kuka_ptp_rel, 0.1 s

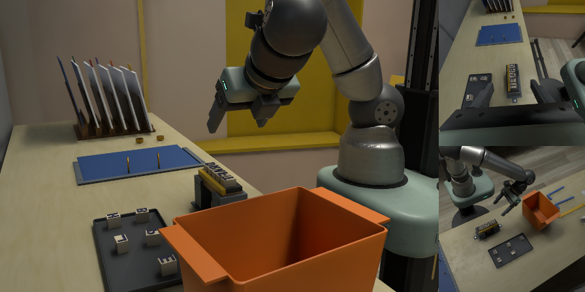R joints -159 -30 -111 110 127 -103 154, 419 84 208, 0 -72 -70, -100 0 0, 80. Torso joints 383. Camera 703 679 360, -37 -88 -28, -92 39 -2

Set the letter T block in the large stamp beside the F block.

END
